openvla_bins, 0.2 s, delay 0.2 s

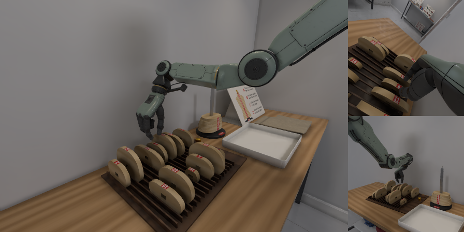R -79 73 660, 9 92 39, -67 34 -66, 11, tips 20 34 149, 21 77 150, 8 52 90, -13 48 80. Camera 416, -2 -95 -31

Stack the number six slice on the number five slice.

129 137 131 128 128 128 26 128 128 128 128 128 128 128 128 128 128 128 128
